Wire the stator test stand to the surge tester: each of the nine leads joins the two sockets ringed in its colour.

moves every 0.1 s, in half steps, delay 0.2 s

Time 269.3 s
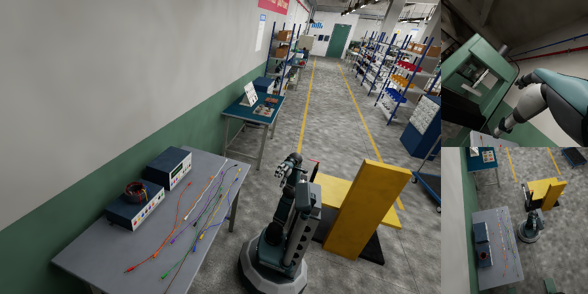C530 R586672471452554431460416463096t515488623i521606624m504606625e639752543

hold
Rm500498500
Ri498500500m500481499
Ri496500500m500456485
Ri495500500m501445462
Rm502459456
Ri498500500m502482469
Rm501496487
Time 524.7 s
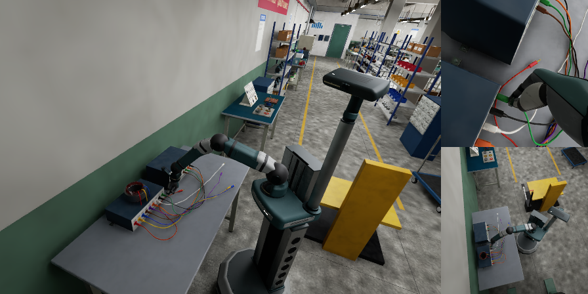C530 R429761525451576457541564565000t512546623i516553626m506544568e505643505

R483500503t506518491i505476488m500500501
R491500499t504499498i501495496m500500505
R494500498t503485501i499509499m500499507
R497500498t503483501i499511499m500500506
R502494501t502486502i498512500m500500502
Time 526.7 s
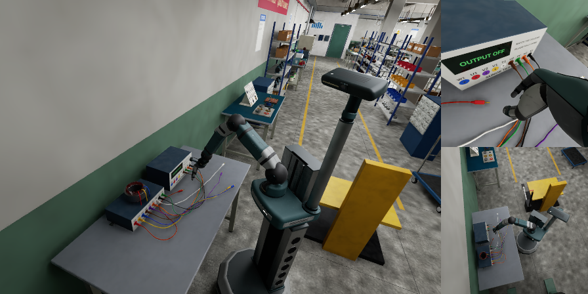C530 R468749564472589464482532593014t515526624i515567625m506543574e527621524

R578502610540458485500
R577502609541460480500
R578502605541460477500
R577502602540462475500
R577502602540462472500
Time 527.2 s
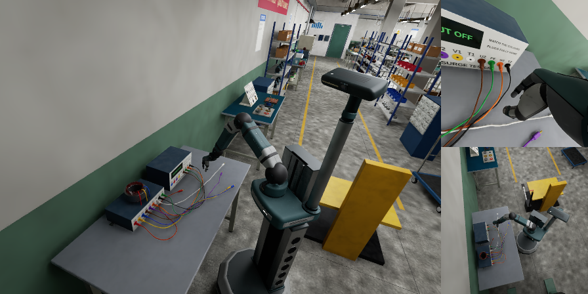C530 R488750593493599491451504587014t515526624i515567625m506543574e537622535

R575504601539464469500
R574506600539464469500
R572510596539466466500
R569522589537468465500
R563534580534470466500
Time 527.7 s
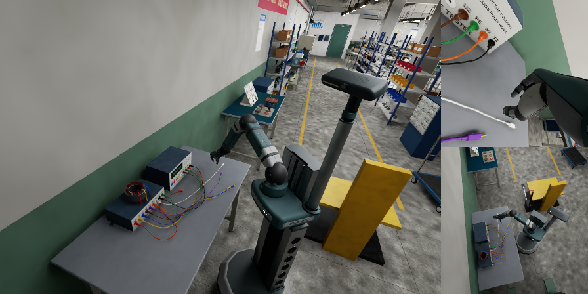C530 R508751620516595527425493566014t515526624i515567625m506543574e546628545

R554544566529474469500
R543550550523480475500
R530542531516488482500
R519530518510494490500
R509514509
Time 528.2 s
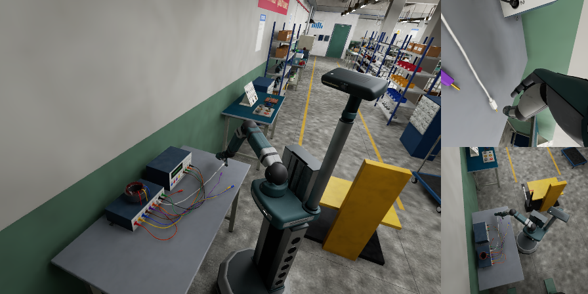C530 R521760638530578555412501547014t515526624i515567625m506543574e551641554

hold
R500500500500500500500
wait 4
R498510499499502502500t500503500i500498500
R500520497496502502500t501509498i501493498m500500498
R500532497496504502500t500504499i500497499m500501500
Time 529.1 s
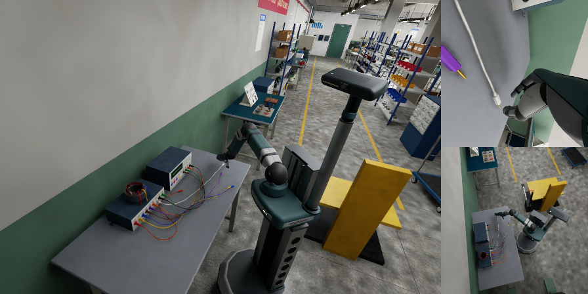C530 R523763640531576557411502545014t515526624i515567625m506543574e552646555

R498538499495504504500t499499500i499501500m500500501
R498532499t499496501i499503501
R498522499t500502501i500499501
R501510498
R502504501t500505500i500496500
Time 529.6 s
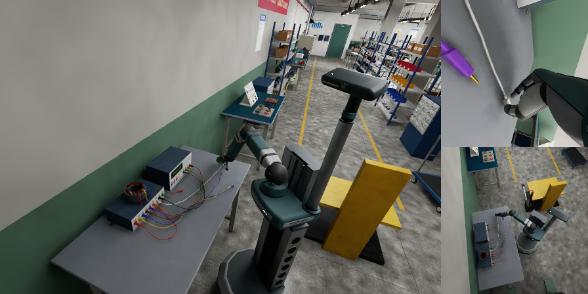C530 R523770639530579554412502547010t515529624i515565625m506543574e551651557

Rt500505500i500495500
R503502502t500505500
Rt500505500i501495500
R503502502t500505500i501494500
Rt500503499i501495499
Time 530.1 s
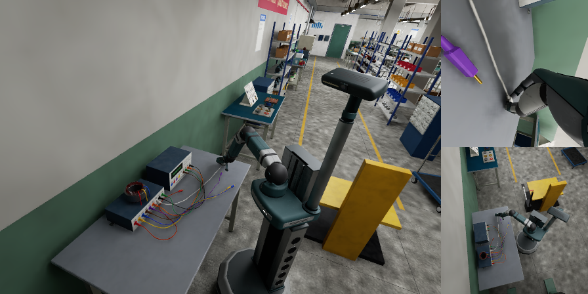C530 R523772640530579554412502548002t515536625i515561626m506543574e551653557

R503502502t501509496i502490496m500500497
R501494498t502516493i503485493
R499482494t502517493i503484493m500500497
R494464488t501514495i502487495m500500497
R492456484500498500500t501508498i501491498m500500497
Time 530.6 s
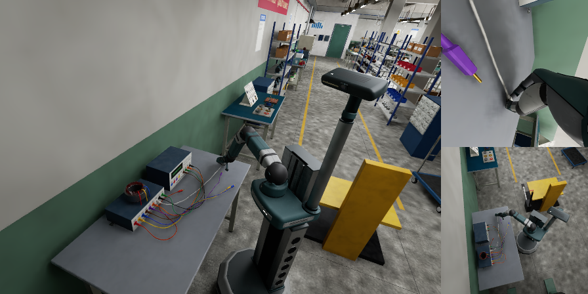C530 R523771640531579554412502548000t516538624i516559625m506543572e551652557

R492458487t500506498i500493498m500500497
R495472489498498499500m500500497
R497486493m500500497
R500496497t501507498m500500497
hold
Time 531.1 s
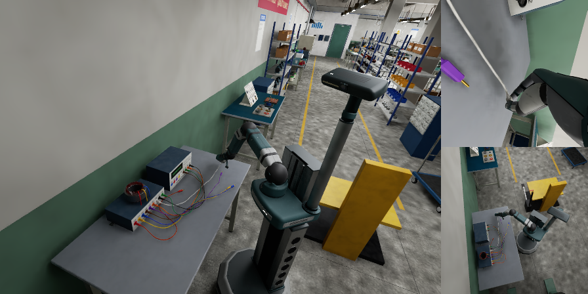C530 R522762637530579554411502546000t515537624i516559625m506544568e551643554

Rm500500497
hold
R498496499
R491484491501494496500m500501499
R480470480501484488500
R462458460502472477500
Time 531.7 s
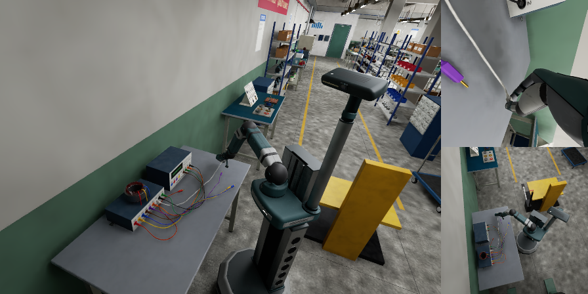C530 R521762636530579554411502546000t515537624i516559625m507544563e551643554

R446452444502460470500
R434464431503454468500
R429480424503452468500t501509497i501492497
R425494422505450469500t501508498i501493498
R425500422505450469500t501509497i501492497
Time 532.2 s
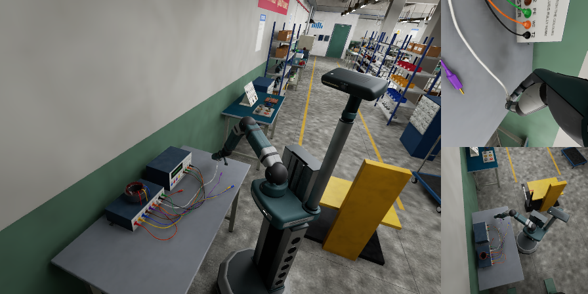C530 R511752626529571564404520522000t515537624i516559625m507545563e546632547

R427502420507450470500t501507498i501493498
R427502420505448472500t501508498i501492498
R427502423507448473500t501510497i501491497
R427502423507448473500t501508498i501492498
R430502423509448474500t502509497i502490497
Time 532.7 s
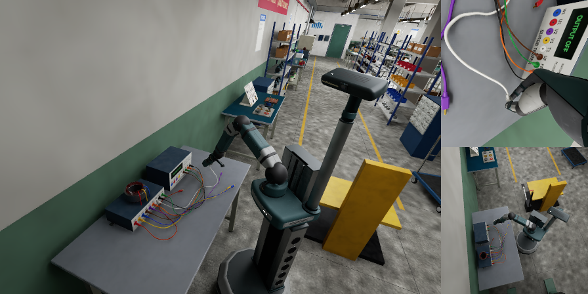C530 R492751606515561578413545481000t515537624i516559625m507545563e536628538

R429500424509448474500t502511496i502489496
R429504424509448477500t502513495i502487495
R428506429509448477500t501514495i502485495
R429518442509450477500t502516494i503484494
R430528460510456480500
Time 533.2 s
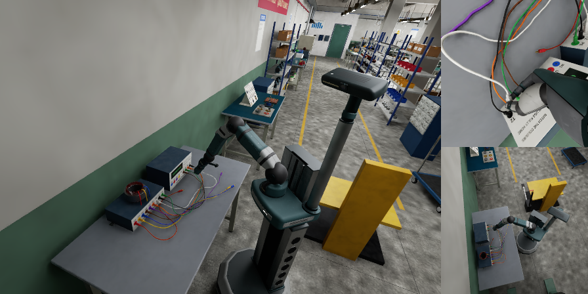C530 R474751587490554584442565451000t516538624i516559625m507545563e526627528

R441536480506466485500
R452538495505476489500
R467532501
R479522502501494498500
R490510500t501511496i500489496
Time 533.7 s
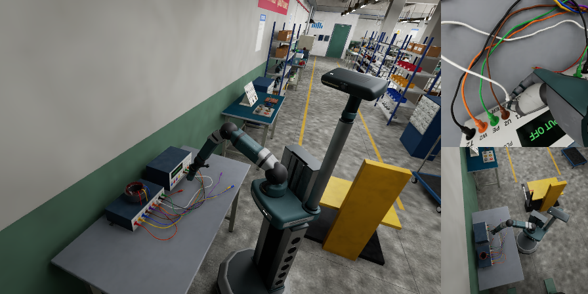C530 R457758579470551580473576441000t516538624i517559625m507545563e518635524

Rt501506498i500493498
hold
Ri501493498
hold
hold
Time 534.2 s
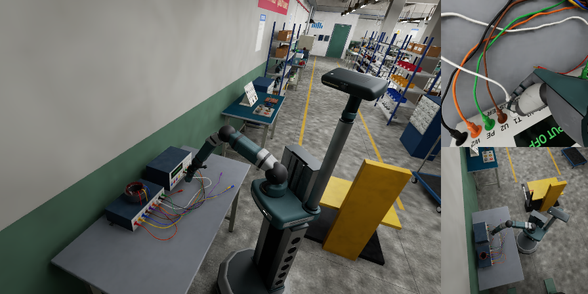C530 R454761579468551580475577441000t516537624i516559625m507545563e516639525

hold
R498500503498502499500
R494502505
R489502505498502499500
R489500505
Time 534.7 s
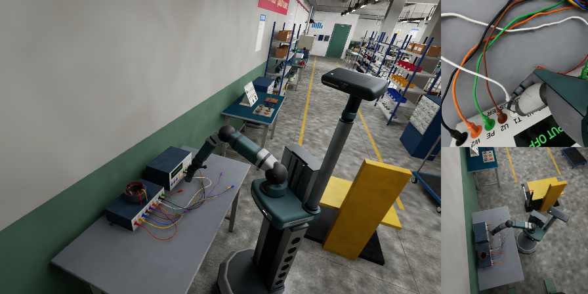C530 R454761579468551580475577441000t516537624i516559625m507545563e516639525

R488498503
R487500505500500500500
R487500505
R490500503
hold
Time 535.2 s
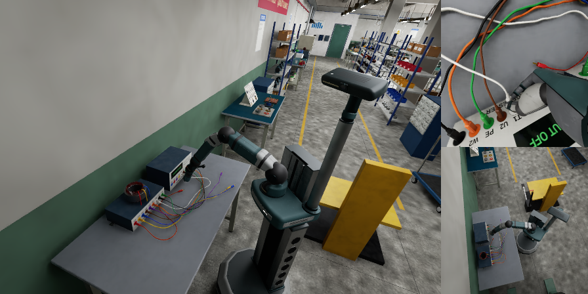C530 R451761580469552579475576440000t516537624i516559625m507545563e516641525

R496498502t501509497i502491497
Rt501510497i502489497
R496500502t501512496i502488496
Rt501514495i502486495
Rt501515495i502485494
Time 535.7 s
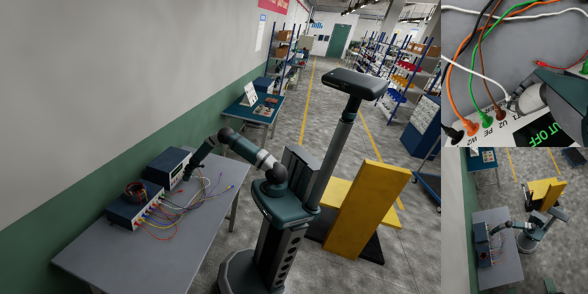C530 R450761581469553579475576440000t517537624i516559625m507545563e515642525

Rt501521492i503479491
R495498504t504535482i507466481m500500501
R491498506t506545470i510457469
R487498508t507545469
R484498508t506545470i511456468
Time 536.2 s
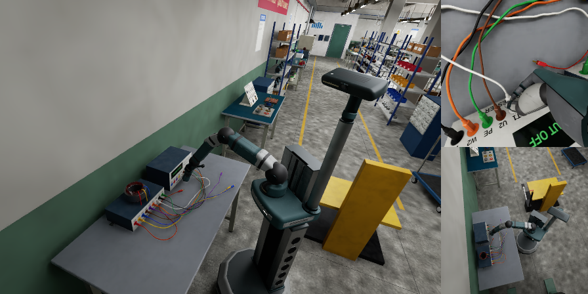C530 R450762581469553579475576440000t517538624i516558625m507545563e515642525

R481496509t506543471i511454467m500500499
R483496510t505542472
R482496512
R480496515
R477496515t505542471i511453468
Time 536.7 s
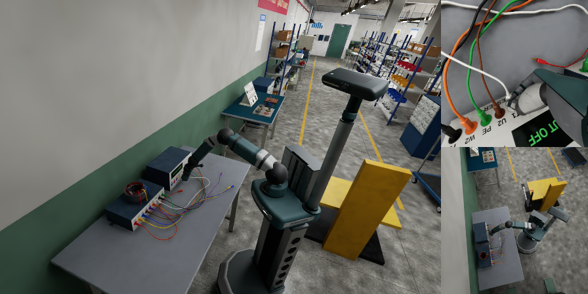C530 R448761582470553579475576440000t518541623i516560625m507545563e515643525

R478496514
R478494514
R481494513
hold
hold
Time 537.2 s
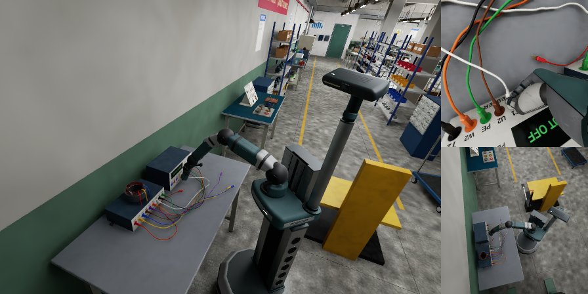C530 R447761582470554579476576439000t521544622i516563625m507545563e515644525

hold
R486496510t500521489i505471488
R490496507t499500500i500499500
R494496505t500498500i500502500
R499498504t499497500i500504500
R515500496
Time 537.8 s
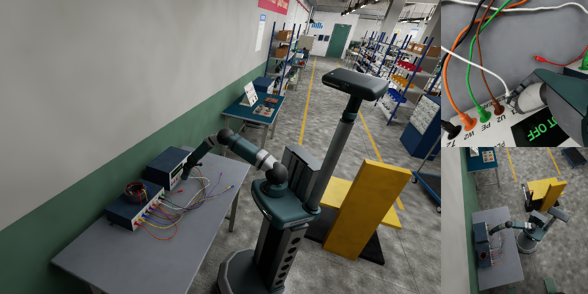C530 R447760582470554579476576439000t523544622i516564626m507545563e515643525

R530500489500502500500
R536504484
R534512483500500500500t493496503i500493500m500499512
R524510490
R512502497t494498502i500493500
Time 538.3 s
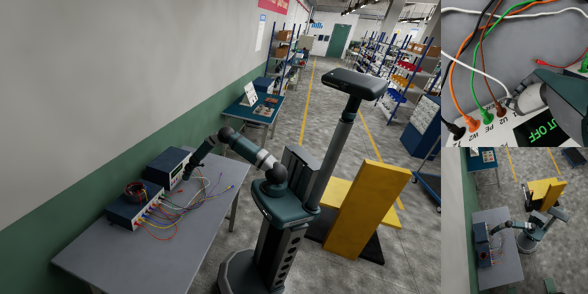C530 R451760581470553579475576440000t522542622i515569626m507545563e516640525

Rt498503500i501492499
R502498501t499505500i501493500
R499498502i501493500
Rt500505500i501494500
R495498504t500505500i501492499
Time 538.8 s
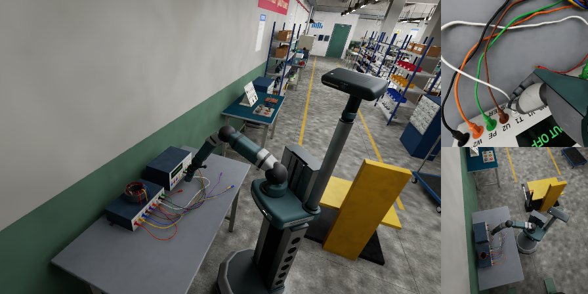C530 R455761580470552580475576440000t515540624i516558626m507544575e517639525

R490500507t500506500i500496499
R483500510t501508497i502488496m500500499
R476498513t502521491i504473489m500500497
R468498517t503531484i507462481
R464496519t503535483i507461479m500500497
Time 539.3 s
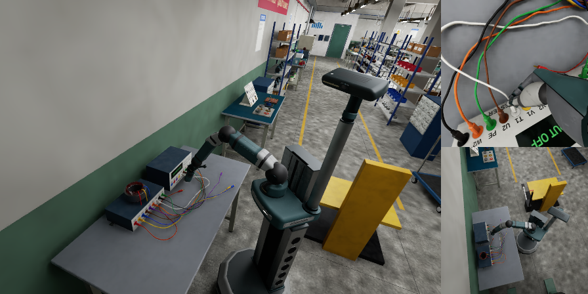C530 R454761580470553579475576440000t515544625i516558627m507544574e516640525

R468496517m500500497
R467498516m500500497
Ri507462479m500500497
R468498517m500500497
Rm500500497
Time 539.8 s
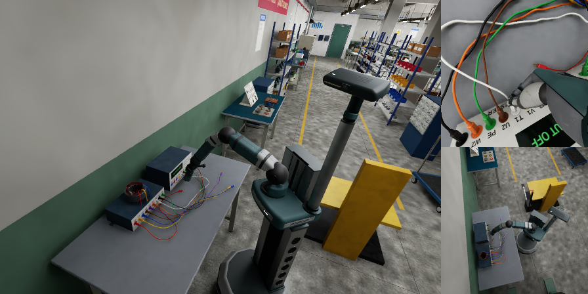C530 R453761580471554579476576439000t517543625i517556627m507544569e516641525

Rm500500497
Rm500500497
R468496517
R468492517m500501498
hold
